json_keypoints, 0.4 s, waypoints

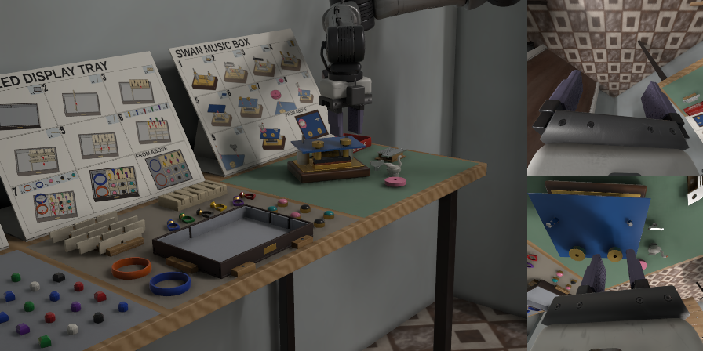R 442 -601 105, 0 0 -100, -56 83 0, 35. L 497 -48 232, 0 0 -100, 0 -100 0, 94. Base. Camera 1998 -544 479, -95 -14 -29, -14 99 -3
{"right": {"points": [442.1, -600.8, 224.9, 457.3, -623.3, 104.9, 426.6, -577.9, 105.0]}, "left": {"points": [496.9, -47.8, 352.0, 496.9, -104.8, 232.0, 496.9, 9.2, 232.0]}, "base": [0.0, 0.0, 0.000]}

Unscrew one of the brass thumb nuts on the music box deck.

{"right": {"points": [442.0, -600.5, 201.4, 457.3, -623.0, 81.4, 426.6, -577.6, 81.5]}, "left": {"points": [496.8, -47.6, 352.0, 496.8, -104.5, 232.0, 496.8, 9.5, 232.0]}}
